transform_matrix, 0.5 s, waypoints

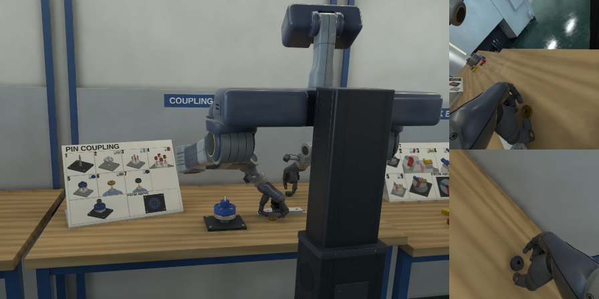R 708 -248 36, 2 1 -100, 99 16 2, 30, tips 15 16 124, 15 78 126, 6 43 74, -10 40 66, -21 39 60. L 457 -69 7, 0 1 -100, 51 86 1, 21, tips 17 -22 107, 17 -72 107, 6 -44 74, -10 -40 66, -21 -39 60. Base. Camera -819 458 548, 95 -25 -20, -25 -97 3
right matrix: -0.163 0.987 0.016 0.708 0.987 0.162 0.007 -0.248 0.004 0.017 -1.000 0.036; gripper: 0.030; thumb: 0.015 0.016 0.124; index: 0.015 0.078 0.126; middle: 0.006 0.043 0.074; ring: -0.010 0.040 0.066; little: -0.021 0.039 0.060
left matrix: -0.862 0.506 0.004 0.457 0.506 0.862 0.014 -0.069 0.004 0.014 -1.000 0.007; gripper: 0.021; thumb: 0.017 -0.022 0.107; index: 0.017 -0.072 0.107; middle: 0.006 -0.044 0.074; ring: -0.010 -0.040 0.066; little: -0.021 -0.039 0.060
base: 0.000 0.000 0.000

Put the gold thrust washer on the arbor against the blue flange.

right matrix: -0.162 0.987 0.016 0.708 0.987 0.162 0.007 -0.248 0.005 0.017 -1.000 0.036; gripper: 0.031; index: 0.015 0.079 0.126
left matrix: -0.862 0.506 0.006 0.458 0.506 0.862 0.023 -0.068 0.006 0.023 -1.000 -0.004; gripper: 0.015; thumb: 0.017 -0.027 0.107; index: 0.017 -0.068 0.108; middle: 0.006 -0.044 0.075
